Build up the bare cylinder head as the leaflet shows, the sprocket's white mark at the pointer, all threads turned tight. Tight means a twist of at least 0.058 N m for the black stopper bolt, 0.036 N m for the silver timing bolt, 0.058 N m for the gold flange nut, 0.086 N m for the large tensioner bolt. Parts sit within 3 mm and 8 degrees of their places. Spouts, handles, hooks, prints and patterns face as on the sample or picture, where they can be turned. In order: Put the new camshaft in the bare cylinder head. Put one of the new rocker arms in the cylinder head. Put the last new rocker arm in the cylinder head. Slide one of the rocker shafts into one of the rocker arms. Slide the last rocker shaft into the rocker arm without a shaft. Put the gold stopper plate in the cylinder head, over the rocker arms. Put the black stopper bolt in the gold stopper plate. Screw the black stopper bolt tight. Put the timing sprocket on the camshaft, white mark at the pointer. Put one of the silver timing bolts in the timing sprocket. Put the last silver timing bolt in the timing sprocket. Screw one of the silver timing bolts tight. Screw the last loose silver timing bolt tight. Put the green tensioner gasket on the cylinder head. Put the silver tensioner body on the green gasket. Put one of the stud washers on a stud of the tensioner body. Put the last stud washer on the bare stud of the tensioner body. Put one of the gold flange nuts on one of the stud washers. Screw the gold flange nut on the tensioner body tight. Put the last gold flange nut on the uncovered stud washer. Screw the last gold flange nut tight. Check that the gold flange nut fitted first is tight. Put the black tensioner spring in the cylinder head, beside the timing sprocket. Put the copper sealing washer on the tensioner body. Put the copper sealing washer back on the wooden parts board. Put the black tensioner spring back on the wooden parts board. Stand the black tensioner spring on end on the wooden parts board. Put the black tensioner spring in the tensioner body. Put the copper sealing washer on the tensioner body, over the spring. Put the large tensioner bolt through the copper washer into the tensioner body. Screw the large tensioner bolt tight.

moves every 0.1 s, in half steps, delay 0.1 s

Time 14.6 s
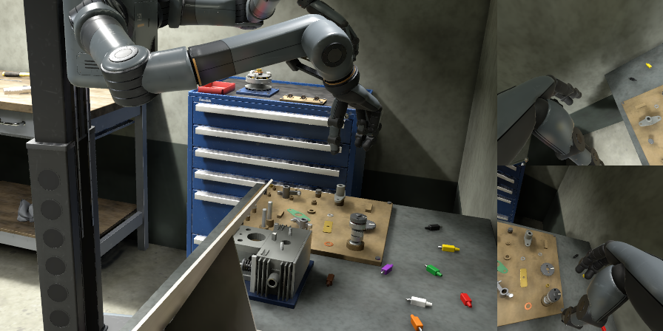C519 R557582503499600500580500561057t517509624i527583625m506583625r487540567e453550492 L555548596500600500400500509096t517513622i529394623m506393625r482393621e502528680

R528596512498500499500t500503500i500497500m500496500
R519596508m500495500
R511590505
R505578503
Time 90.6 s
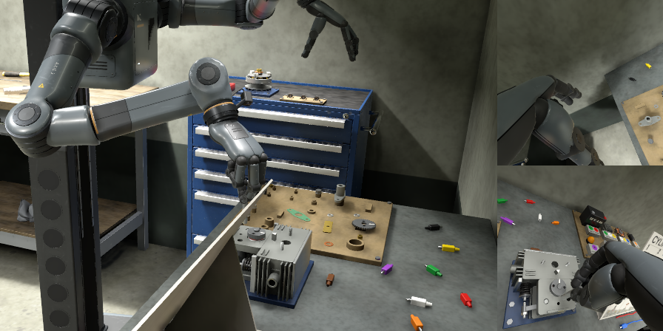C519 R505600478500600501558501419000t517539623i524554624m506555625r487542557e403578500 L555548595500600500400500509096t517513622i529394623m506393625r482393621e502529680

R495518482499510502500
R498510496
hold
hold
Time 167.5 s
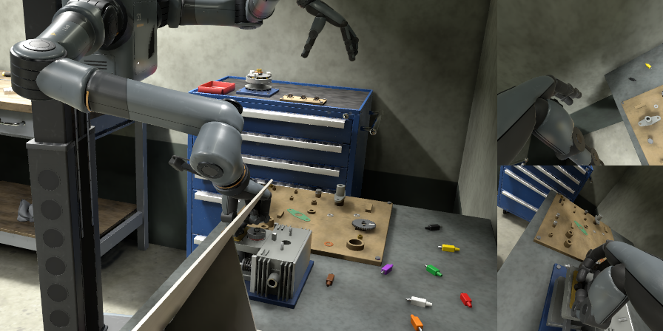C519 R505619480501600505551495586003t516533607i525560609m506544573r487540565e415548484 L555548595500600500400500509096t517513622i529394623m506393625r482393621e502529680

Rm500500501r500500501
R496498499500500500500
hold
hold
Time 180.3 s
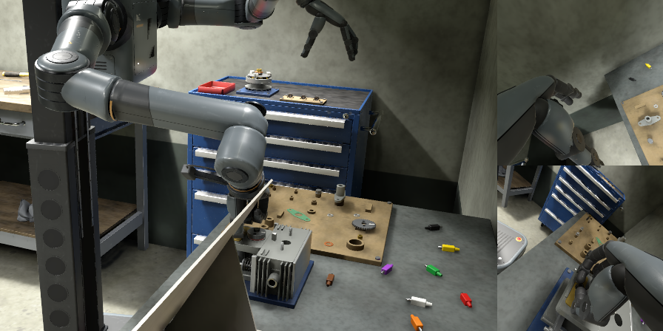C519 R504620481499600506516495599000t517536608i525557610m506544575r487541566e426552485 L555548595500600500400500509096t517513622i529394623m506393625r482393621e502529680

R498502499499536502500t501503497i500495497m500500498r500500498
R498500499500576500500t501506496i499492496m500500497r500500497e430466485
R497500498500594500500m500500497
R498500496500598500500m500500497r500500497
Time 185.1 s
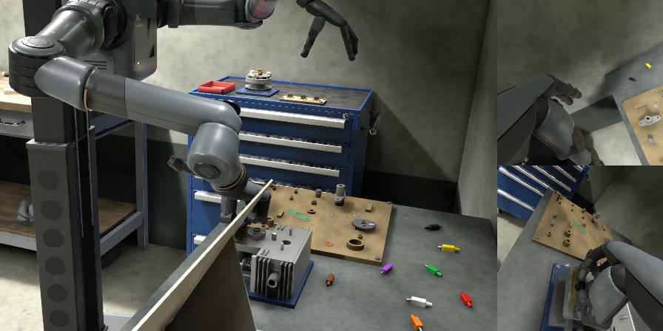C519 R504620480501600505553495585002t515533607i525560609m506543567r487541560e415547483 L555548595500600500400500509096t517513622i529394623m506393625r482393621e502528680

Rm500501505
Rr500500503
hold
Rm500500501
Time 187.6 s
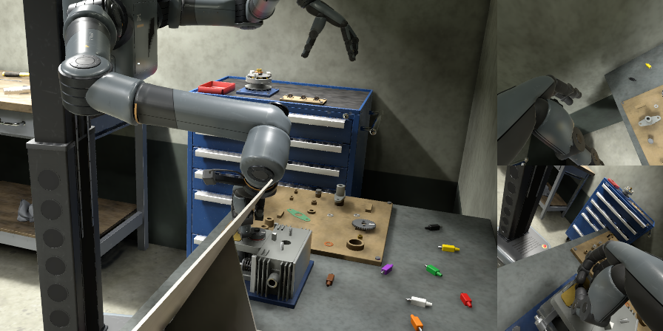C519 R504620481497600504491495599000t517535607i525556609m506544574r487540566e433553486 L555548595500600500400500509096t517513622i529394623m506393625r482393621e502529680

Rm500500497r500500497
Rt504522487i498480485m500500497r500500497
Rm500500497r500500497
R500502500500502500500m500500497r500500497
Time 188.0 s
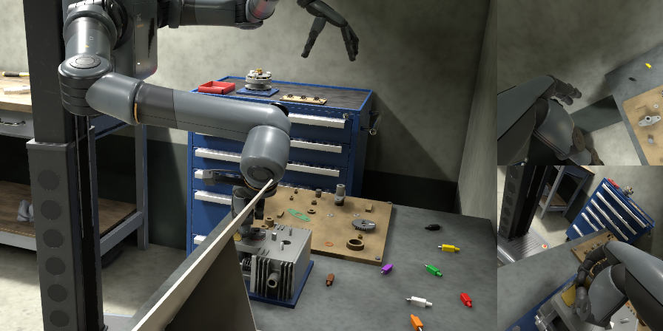C519 R504620481497600504491495599000t517536607i525556609m506544570r487540562e433553486 L555548595500600500400500509096t517513622i529394623m506393625r482393621e502529680

hold
R502502501500518500500t505521487m500500497r500501497
R503502500500548500500
R503502500501572498500m500500497
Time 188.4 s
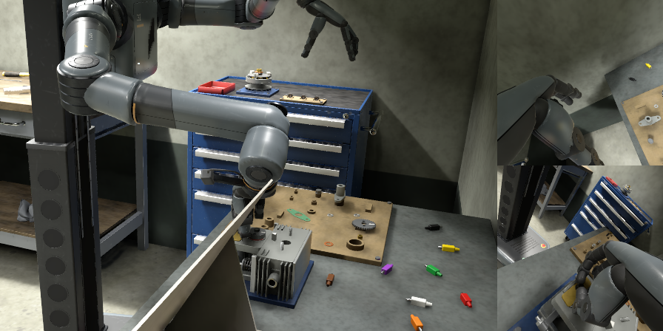C519 R504620481497600504496495600000t516536607i525556609m506544567r487541559e432553486 L555548596500600500400500509096t517513622i529394623m506393625r482393621e502529680

R504502498501578498500m500501498r500501499
R504502498501564498500
R506502499500534500500
Rt505511495i499489494
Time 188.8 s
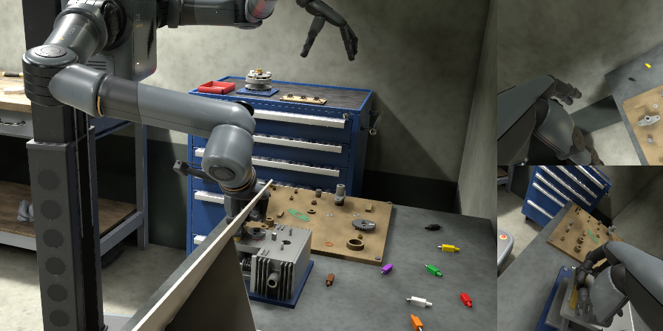C519 R504620481500600505544495590000t513537607i525556609m506545564r487542557e418549484 L554548595500600500400500509096t517513622i529394623m506393625r482393621e502529680

R507502497t501500500i500501500m500499500
Rt501499500
R507500497t501498500i500502500
Rt500497500i500502500
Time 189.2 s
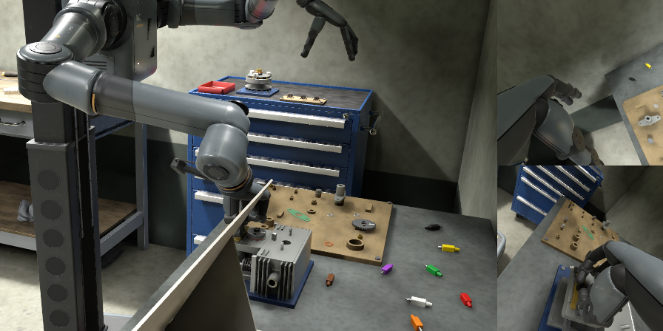C519 R504620481500600505548495587000t513536607i525557609m506544564r487542557e417548484 L555548596500600500400500509096t517513622i529394623m506393625r482393621e502529680

R500498500500496500500t500497500i500503500
R499496502500492500500
R497498500500490500500t502499500m500500504r500499503 L498498499
R498500499500492500500t503499501m500500506r500499505
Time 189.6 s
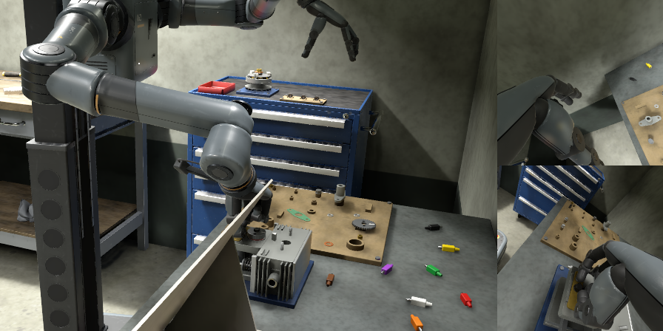C519 R505620481500600505546495589002t513533607i525560609m506544564r486542557e418549484 L555548596500600500400500508096t517513622i529394623m506393625r482393621e502529680

Rm500499507r500499505
Rt502500500m500500506r500499506
Rm500500505r500499505
R500498503t501500500 L498500503
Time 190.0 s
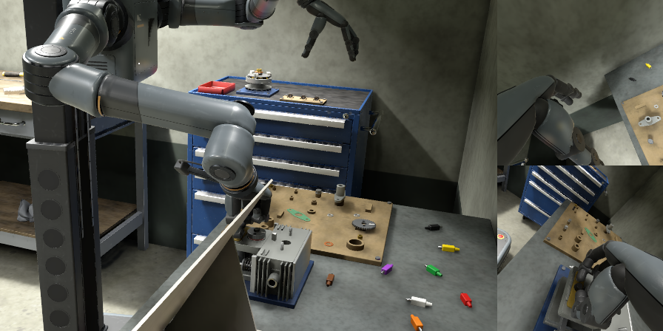C519 R505620480500600505543495590003t516532608i525560609m506543572r487541563e418549484 L555548595500600500400500509096t517513622i529394623m506393625r482393621e502528680

Rt501500500
hold
hold
R500500500500474500500
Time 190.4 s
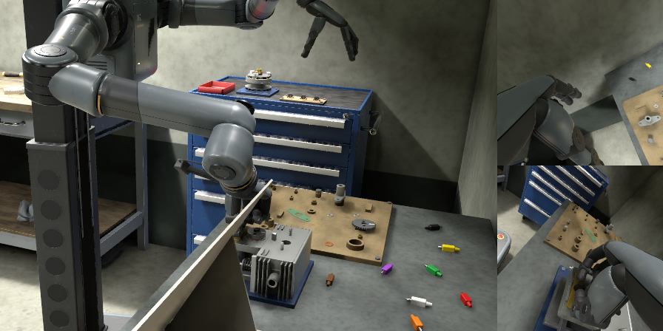C519 R505620481500600505543495590003t517532608i525560609m506544574r487540566e418549484 L555548595500600500400500509096t517513622i529394623m506393625r482393621e502529680

R499502502500450500500
R500502503500440500500e559516510
R500502503500442500500
R500500500500462500500
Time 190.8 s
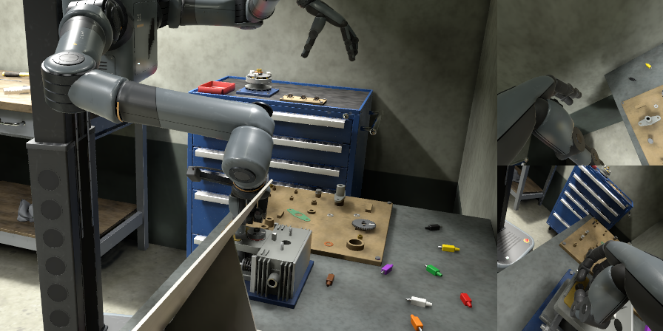C519 R505620481499600505509495599003t517532608i525560609m506544575r487540566e426552485 L555548595500600500400500509096t517513622i529394623m506393625r482393621e502529680

hold
hold
Rt500503500i500497500
Rt500505500i499495500
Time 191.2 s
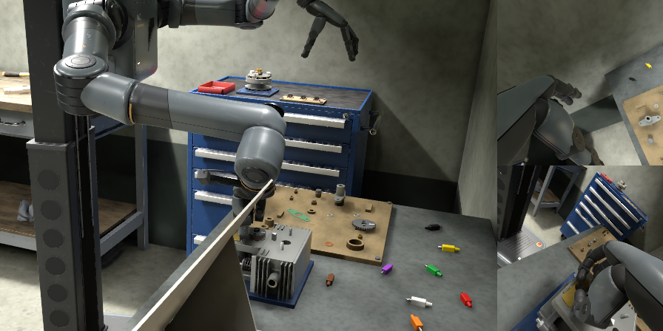C519 R504620481498600505498495600003t517532608i525560609m506544575r487540566e431553486 L555548596500600500400500509096t517513622i529394623m506393625r482393621e502529680

R502500501i499495500
Rt500504500
Rt501506496i499493495m500500499r500500499
Rt503514491i499486489m500500497r500500497
Rt504520487i498480485
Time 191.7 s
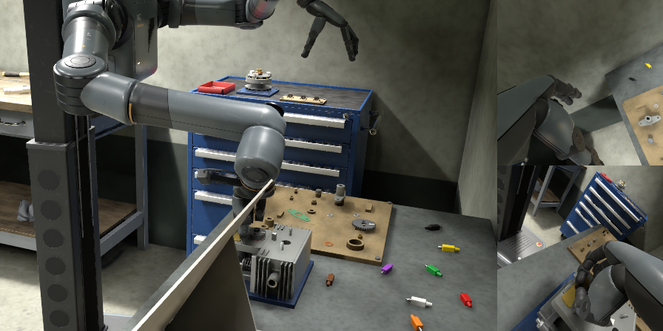C519 R505620481498600505498495600000t517536608i525556610m506544574r487540566e431553486 L555548596500600500400500509096t517513622i529394623m506393625r482393621e502529680

Rm500500497r500500497
R500502500500502500500t504522487i498479485m500500497r500500497
Rm500500497r500500497
R500502500500508500500m500500497r500500497
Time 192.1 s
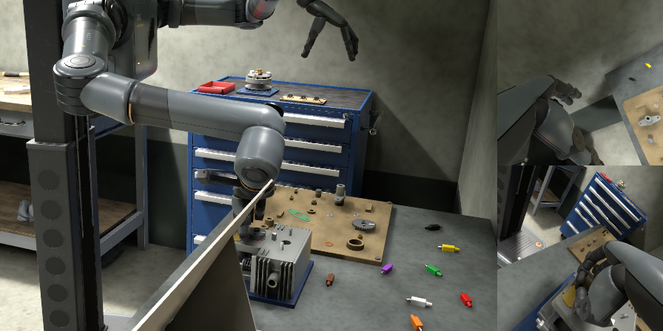C519 R504620481498600505499495600000t517536607i525556609m506544570r487540562e431553486 L555548596500600500400500509096t517513622i529394623m506393625r482393621e502529680

R501502498500544500500
R502502497500584500500m500500497r500501497
R502502497500604500500e404454484
R503502495500600500500t507521487m500500497
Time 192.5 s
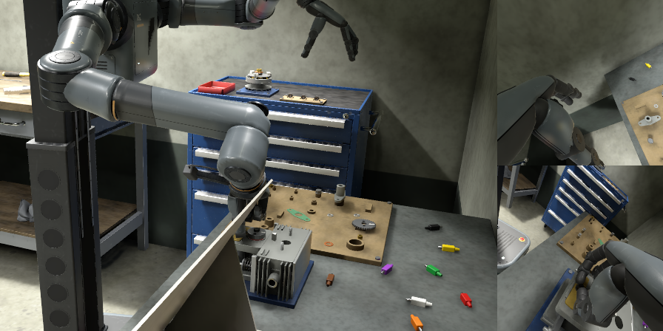C519 R504620481499600505530495595000t514536607i525556610m506544567r487541559e422551484 L555548596500600500400500509096t517513622i529394623m506393625r482393621e502529680

R505502496501564498500t509521487m500501498r500501499
R508502496501526498500t508516491i499484489
R508502496500508500500t503505498i499495497m500500501
Rt500499500i500501500r500499501 L505502496
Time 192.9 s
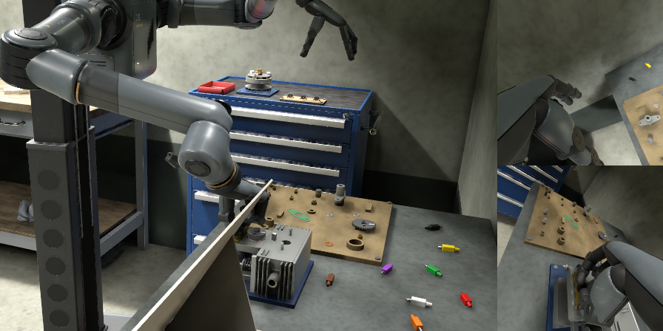C519 R504620481502600505571495571000t511537607i525555609m506545564r487542557e410542483 L554548596500600500400500509096t517513622i529394623m506393625r482393621e502529680

Rt500498500i500502500
R508500496t500498500i500503500
R504500498500496500500t500497500i500503500
R500498500500488500500t500496500i500504500
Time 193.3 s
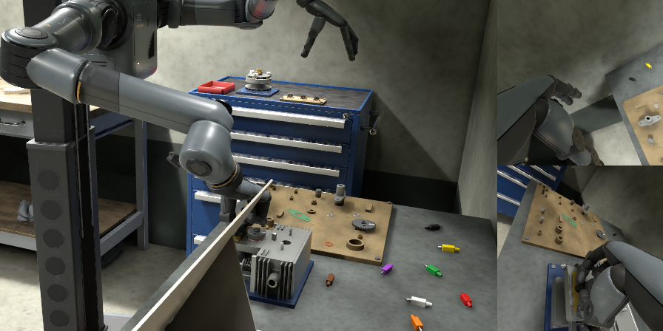C519 R505620481502600504571495570000t511535607i525557609m506544565r487541558e410542483 L555548596500600500400500509096t517513622i529394623m506393625r482393621e502529680

R499496502500460500500t503498501m500499504r500500503
R497498500500436500500t504499501m500500506r500499506 L498498499
R500500500502450501500t505500501m500500506
Rm500500505r500500505 L503502500
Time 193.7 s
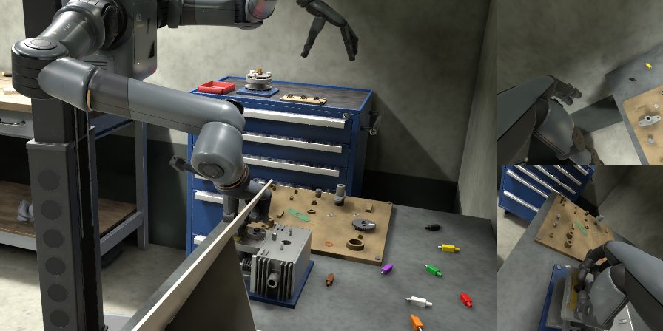C519 R505619481501600505550495586003t513532608i525561609m506543569r487540561e416548483 L555548596500600500400500509096t517513622i529394623m506393625r482393621e502529680

R500500500500496500500t502500500m500500504
Rr500500503
R498498503
hold
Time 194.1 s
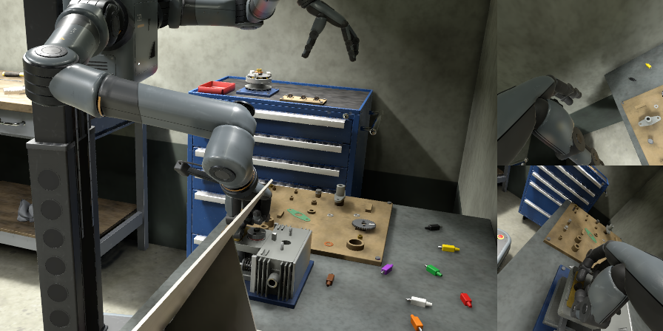C519 R505620481500600506542495591003t517532608i525561610m506543574r487540566e418549484 L555548595500600500400500509096t517513622i529394623m506393625r482393621e502529680

R503500500500496500500 L502502501
R502502501499468502500
R500502503499442502500
R500500503500454500500
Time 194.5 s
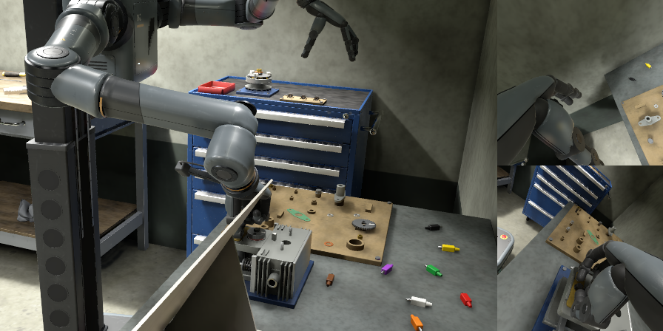C519 R505620481500600505534495594003t517532608i525561610m506544575r487540567e421550484 L555548595500600500400500509096t517513622i529394623m506393625r482393621e502529680

R502500501500480500500
Re506494499
Rt501503500i500496500
Rt501505500i500494500
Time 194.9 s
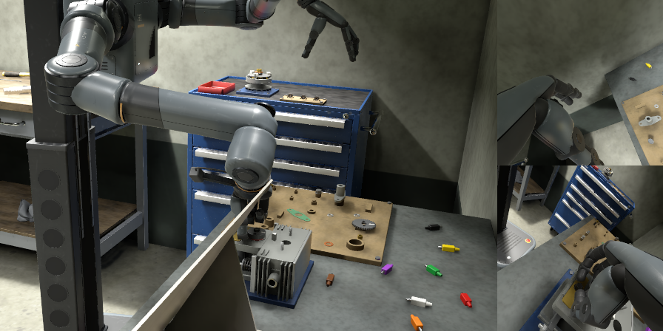C519 R505620481499600505513495599003t517532608i525561610m506544575r487540567e427552485 L555549596500600500400500509096t517513622i529394623m506393625r482393621e502529680

hold
Rt500499499i500496499
Rt501507496i499492495m500500499r500500499
Rt502515492i499486490m500500497r500500497
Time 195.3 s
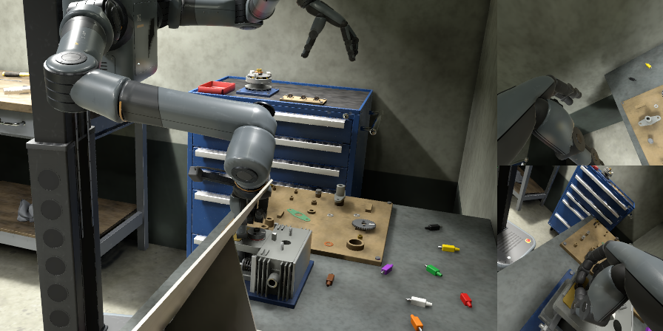C519 R505620481499600505513495599000t517534608i525556610m506544575r487540567e427552485 L555548595500600500400500509096t517513622i529394623m506393625r482393621e502529680

Rt503517491i499485488
R500502500500502500500t502512494i499488492m500500497r500500497
Rt502509495i499490493m500500497r500500497
R500502500500502500500t502510495i499489493m500500497r500500497
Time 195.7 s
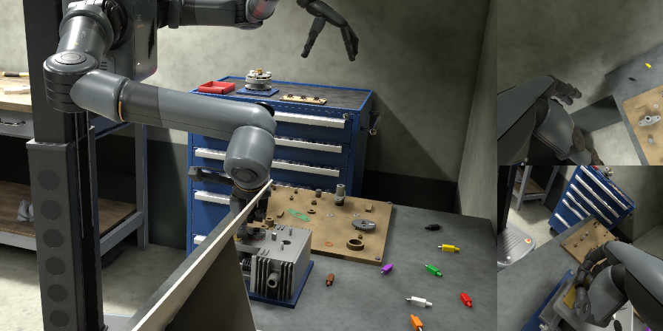C519 R505620481499600505514495599000t517535607i525556610m506544572r487540564e427552485 L555548595500600500400500509096t517513622i529394623m506393625r482393621e502529680

R501502498500510500500i499490493m500500497r500500497
R501502498500546500500m500500497r500500497
R502502497500584500500t503513494i499487491m500500497
R501502496500604500500t504515493i499486490m500500497r500501498
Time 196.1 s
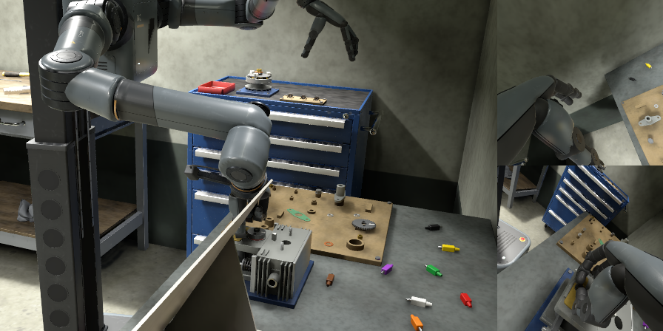C519 R505620481499600505527496596000t516535607i525556609m506544568r487540560e423551484 L555548596500600500400500509096t517513622i529394623m506393625r482393621e502529680

R501502496501600498500t506517491i499484488m500500497e423428492
R502502497501564498500t507519489i499482486m500501498r500501499
R505502496501526498500t506515492i499485489
Rt502505498i500495497m500500501
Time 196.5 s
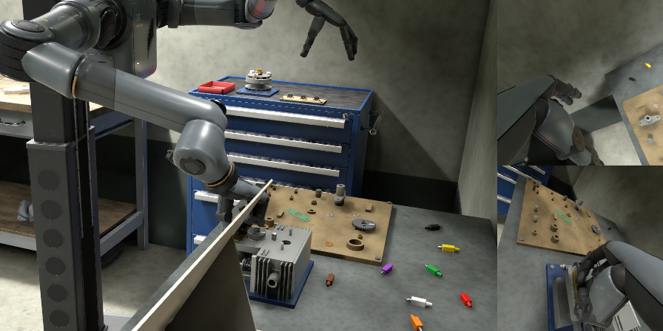C519 R504620481502600505579495561000t514536607i525555609m506544564r487541558e408539483 L554548596500600500400500509096t517513622i529394623m506393625r482393621e502529680

R508500496500502500500t500499500i500501500
Rt500498500i500502500r500499501
Rt500497500i500503500
R504500498500496500500t500497500i500504500
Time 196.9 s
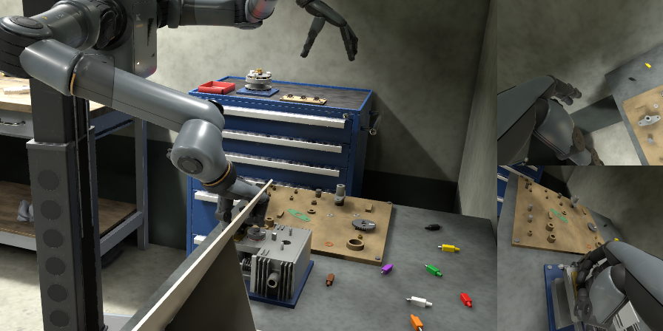C519 R504620481503600505581495558000t514535607i525556609m506544565r487541558e407538483 L555548596500600500400500509096t517513622i529394623m506393625r482393621e502529680

R500498500500490500500
R499496502500470500500
R499498502500448500500t501500500i500501500m500499504r500500502
R502500501500436500500t502501501m500500506r500500505
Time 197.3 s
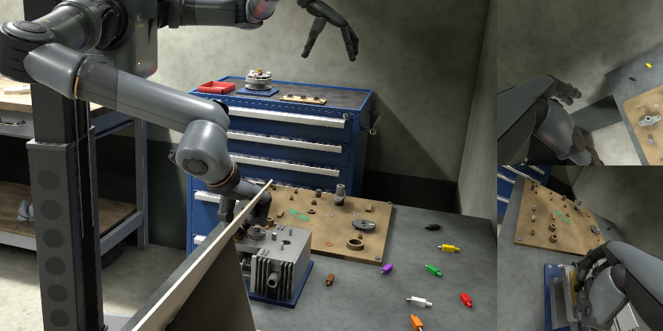C519 R505620480502600505575495566004t514532607i525560609m506544565r487540559e409541483 L555548596500600500400500509096t517513622i529394623m506393625r482393621e502529680

R502500501499440502500t503501501m500500506r500500506
R502500501499462502500m500500505r500500505
Rm500500504r500500503
R496498502500498500500r500500502
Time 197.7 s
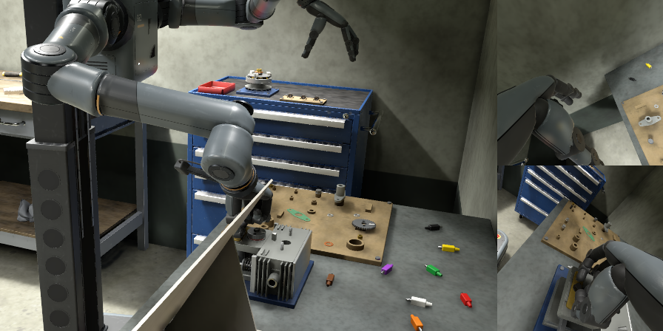C519 R505620481500600505544495590003t516533608i525560609m506543572r487540565e418549484 L555549595500600500400500509096t517513622i529394623m506393625r482393621e502529680

L497498500
Rm500500501
hold
R501502498500502500500
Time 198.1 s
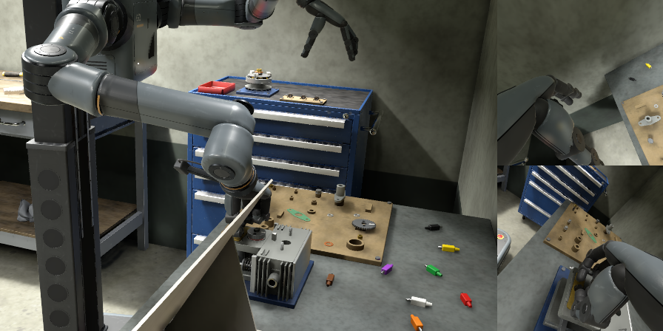C519 R505620481500600505543495590003t517533608i525560609m506544574r487540567e418549484 L555548596500600500400500509096t517513622i529394623m506393625r482393621e502529680

R500502500t501503500i500497500
R500502500500502500500t500505500i499495500
Ri499495500
Rt500499500i500499500
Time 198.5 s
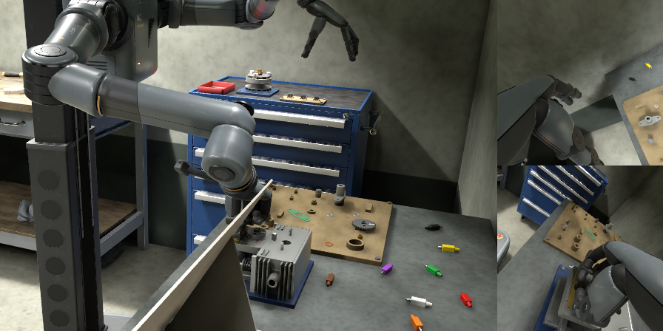C519 R505620481500600505544495590000t517535608i525558609m506544575r487540567e418549484 L555548595500600500400500509096t517513622i529394623m506393625r482393621e502529680

Rt502507496i500493495m500500499r500500499
Rt503515491i499486490m500500497r500500497
Rt504521487i498481486
Rm500500497r500500497
R500502500500502500500t504522487i498480486m500500497r500500497
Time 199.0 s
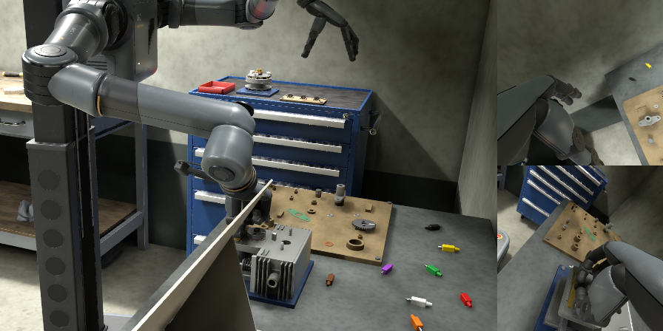C519 R505620481500600505544495590000t517535607i525557609m506544572r487540564e418549484 L555548595500600500400500509096t517513622i529394623m506393625r482393621e502529680

Rm500500497r500500497
R500502500500510500500m500500497r500500497
R498502499500546500500e460468494
R500502497500584500500m500500497r500501497
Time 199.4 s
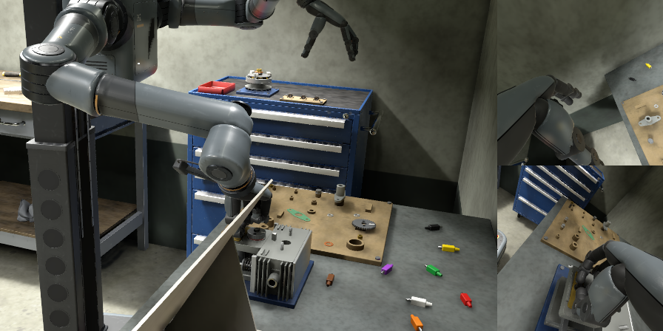C519 R505620481500600505550495586000t516535608i525557609m506544568r487540560e417549484 L555548596500600500400500509096t517513622i529394623m506393625r482393621e502529680

R499502494500598500500e440416495
R499502494500596500500t507521487i498480485m500500497e472386498 Le500500500
R501502498501566498500r500501499
R503502500501528498500t508518489i499481487m500501498
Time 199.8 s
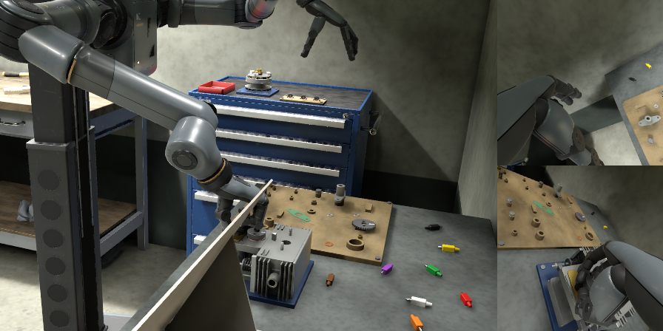C519 R504620480503600503593496537000t513537607i525556609m506544565r487541558e407531482 L555548596500600500400500509096t517513622i529394623m506393625r482393621e502528680

R503502500501510498500t504509496i499491495m500501500
Rt501500500i500501500m500500501r500499501
Rt501499500i500502500
R501500498t501498500i500503500
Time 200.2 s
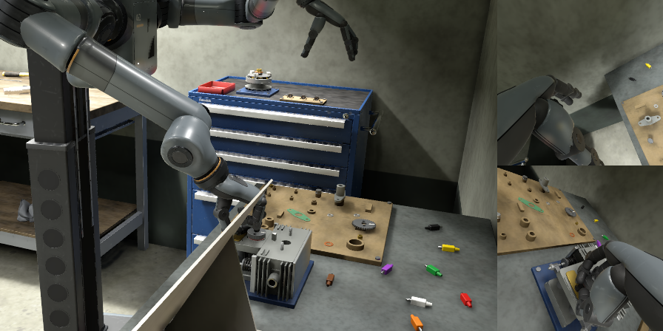C519 R505620480504600504595495529000t512537607i525556609m506544565r487541558e408524483 L555548595500600500400500509096t517513622i529394623m506393625r482393621e502528680

R501498498500498500500t501497500i500503500
R502498501500494500500t500497500i500504500
R501498498499468502500t500497500
R501498498499434502500t500499500i500503500e500598500
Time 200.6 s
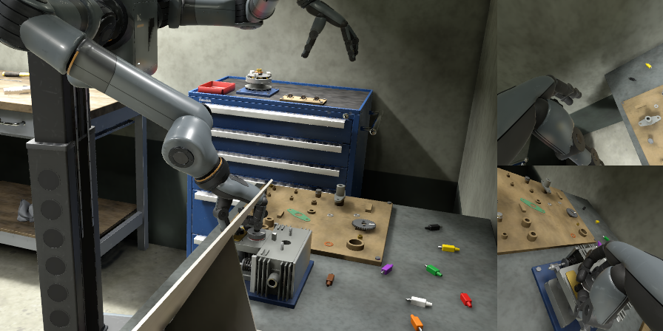C519 R505620480503600503594496534002t513534607i525560609m506544565r487541558e407525483 L555548596500600500400500509096t517513622i529394623m506393625r482393621e502529680

R502500501500410500500i500501500
R502500504501396498500t502500500i500499500m500499505r500499504
R503500507502412501500t503500500m500500506r500499506
R502498504502454501500t504500501m500500506r500499506
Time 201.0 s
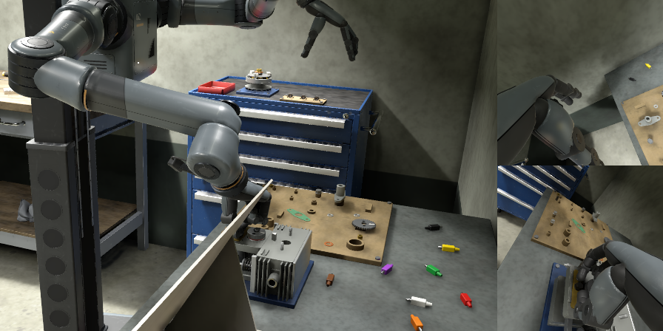C519 R505620480502600505553494584003t514533607i525561609m506543568r487540560e413546483 L555548595500600500400500509096t517513622i529394623m506393625r482393621e502528680

R499498502499486502500m500500505r500500504
Rr500500503
hold
hold
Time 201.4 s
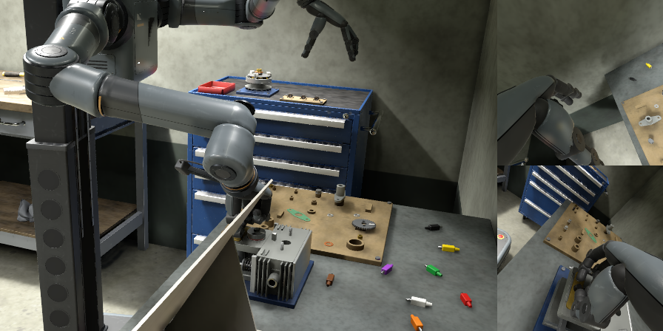C519 R505620481500600505542495590003t517533608i525560609m506543574r487540566e419549484 L555548596500600500400500509096t517513622i529394623m506393625r482393621e502528680

R501502498500476500500
R502502501500456500500t500503500i500497500m500501501
R502502501500468500500t500505500i499495500
R499502502500488500500
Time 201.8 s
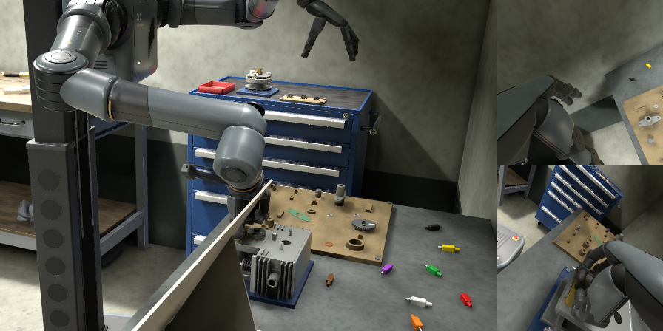C519 R505620481499600505524495597001t517534608i525559609m506544575r487540566e423551485 L555548595500600500400500509096t517513622i529394623m506393625r482393621e502528680

R497500500t500499500i500499500
Rt502507496i500493496m500500498r500501499
Rt503516490i499486490m500500497r500500497
Rt504521487i498481486m500500497
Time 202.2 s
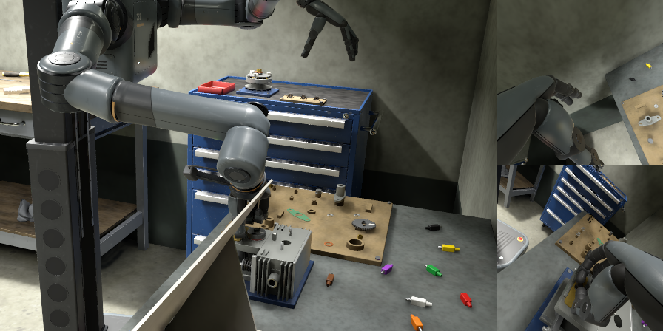C519 R505620481499600505522495597000t517536607i525557609m506544574r487540566e425552485 L555548595500600500400500509096t517513622i529394623m506393625r482393621e502528680

Rm500500497r500500497
R500502500500502500500t504521487i498480485m500500497r500500497
Rm500500497r500500497
R500502500500508500500m500500497r500500497e496490495
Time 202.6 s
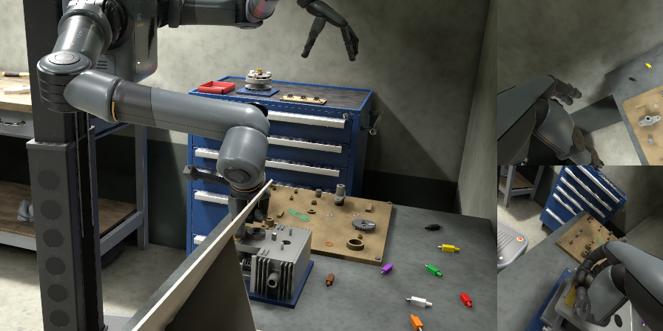C519 R505620481499600505523495597000t516536607i525557609m506544570r487540562e424552485 L555548596500600500400500509096t517513622i529394623m506393625r482393621e502528680

R501502498500534500500
R501502498500562500500t505521487m500500497r500501497
R501502498500576500500
R502502497501574498500m500500497
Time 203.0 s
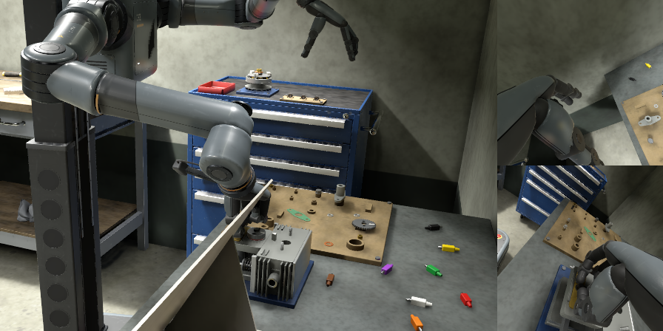C519 R504620481500600505551495586000t514537607i525557609m506544567r487541558e418548484 L555548596500600500400500509096t517513622i529394623m506393625r482393621e502528680

R504502498501548498500t509521487r500501499
Rt508516491i499484489
R505502496500506500500t504506498i500494497m500500501
Rt501499500i500501500r500499501
